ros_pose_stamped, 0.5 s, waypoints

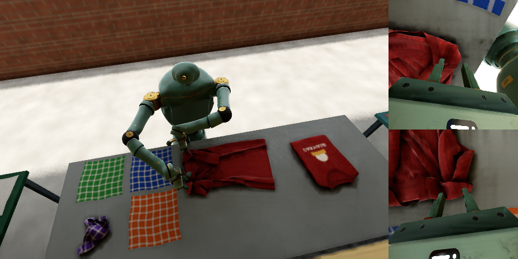R 617 -165 862, 5 39 -92, 99 -11 1, 42. L 378 -102 866, 2 18 -98, -99 14 0, 42. Base. Camera 1077 -203 1955, -61 14 -78, 28 96 -4
right_pose: {position: {x: 0.6170, y: -0.1648, z: 0.8620}, orientation: {x: -0.728, y: -0.655, z: -0.153, w: 0.133}}
right_gripper: {position: 0.0424}
left_pose: {position: {x: 0.3777, y: -0.1017, z: 0.8655}, orientation: {x: -0.653, y: 0.752, z: 0.060, w: 0.066}}
left_gripper: {position: 0.0418}
base: {forward: 0.0000, left: 0.0000, turn_left: 0.000}

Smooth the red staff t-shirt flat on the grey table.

right_pose: {position: {x: 0.5883, y: -0.1875, z: 0.9765}, orientation: {x: -0.745, y: -0.666, z: -0.027, w: 0.021}}
left_pose: {position: {x: 0.4320, y: 0.0117, z: 0.9805}, orientation: {x: -0.664, y: 0.747, z: 0.011, w: 0.013}}
base: {forward: 0.0000, left: 0.0000, turn_left: -0.001}
